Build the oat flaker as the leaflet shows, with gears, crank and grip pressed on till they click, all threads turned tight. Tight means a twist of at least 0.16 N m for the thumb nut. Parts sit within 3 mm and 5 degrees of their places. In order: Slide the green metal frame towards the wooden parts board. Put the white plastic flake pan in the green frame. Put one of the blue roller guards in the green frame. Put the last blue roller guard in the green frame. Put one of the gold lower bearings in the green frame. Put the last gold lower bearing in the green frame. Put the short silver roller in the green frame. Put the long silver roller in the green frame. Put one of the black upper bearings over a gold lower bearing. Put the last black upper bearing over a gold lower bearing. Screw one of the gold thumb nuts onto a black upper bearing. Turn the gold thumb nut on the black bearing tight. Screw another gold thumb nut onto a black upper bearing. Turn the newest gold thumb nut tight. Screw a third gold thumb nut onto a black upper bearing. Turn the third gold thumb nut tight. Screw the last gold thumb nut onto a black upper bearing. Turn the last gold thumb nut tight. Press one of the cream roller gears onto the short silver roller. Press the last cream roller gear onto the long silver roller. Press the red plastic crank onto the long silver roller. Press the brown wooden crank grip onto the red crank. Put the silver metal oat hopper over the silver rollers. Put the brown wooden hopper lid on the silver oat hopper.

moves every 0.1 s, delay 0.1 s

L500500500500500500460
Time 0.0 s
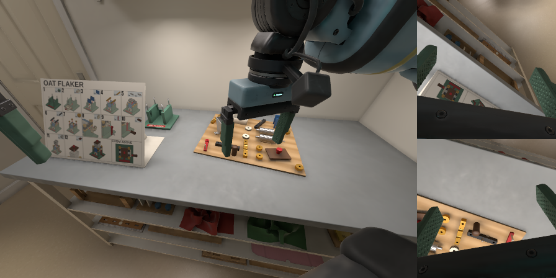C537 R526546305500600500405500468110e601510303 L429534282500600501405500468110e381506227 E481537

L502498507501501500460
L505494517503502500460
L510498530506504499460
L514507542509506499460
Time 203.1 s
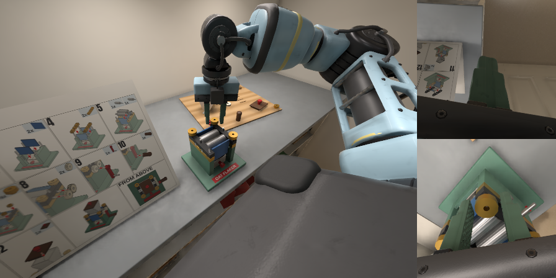C544 R508566338500600500599500515032e585521338 L394536216500600500411500455000e392518147 E458544

R500500500500444501500
R500500500500444501500e501502500
R500500500500444500500
R500500500501445500500
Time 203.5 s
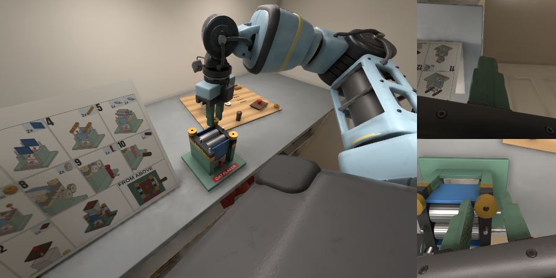C544 R508566338499600500554501584032e585523338 L394536216500600500411500455000e392518147 E458544

R500500500500444500500
R500500500500445500500e498502501
R500500500500445500500e500496499
R500500500500447500500
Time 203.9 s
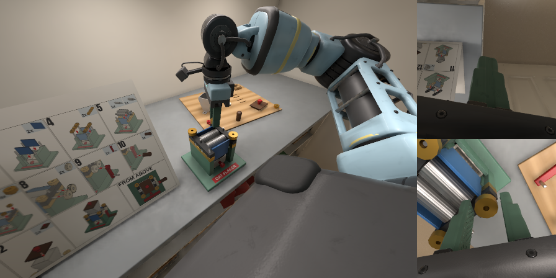C544 R508566338499600499473500596032e584525339 L394536216500600500411500455000e392518147 E458544

R500500500500446500500
R500500500500444500500e500503501
R500501500500445500500
R500500500500445500500
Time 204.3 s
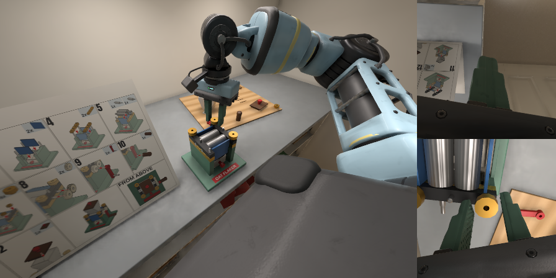C544 R508566338500600499411500545032e584525339 L394536216500600500411500455000e392518147 E458544

R500500500500444500500e501504501
R500500500500444501500
R500500500500444500500
R500500500500444500500e498502501
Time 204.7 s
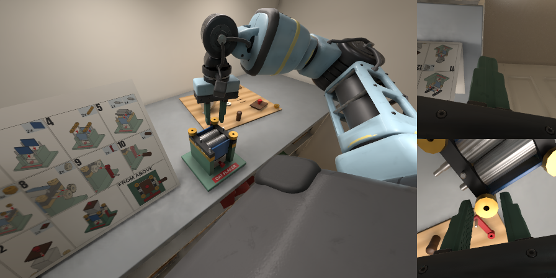C544 R508566338499600499407499463032e584527339 L394536216500600500411500455000e392518147 E458544

R500500500500444500500
R500500500501447500468
R500501500501466500500e501501500
R500500500500487500500
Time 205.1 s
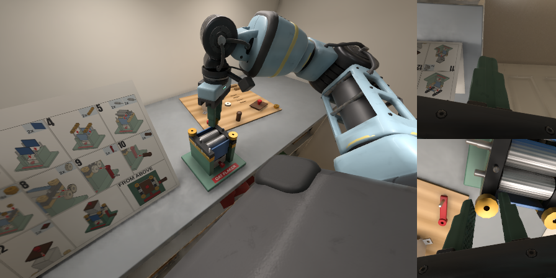C544 R508566338500600500461500408024e583529340 L394536216500600500411500455000e392518147 E458544

hold
R500500500500503500500
R500500500500522500500
R500500500500543500500
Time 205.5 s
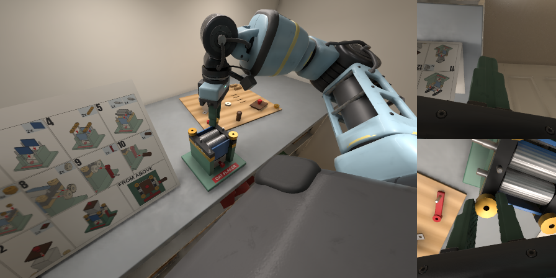C544 R508566338500600500461500408023e584528340 L394536216500600500411500455000e392518147 E458544

R500500500499554500500e501497499
R500500500499556500500
R500500500500556500500e500496499
R500500500500556500500
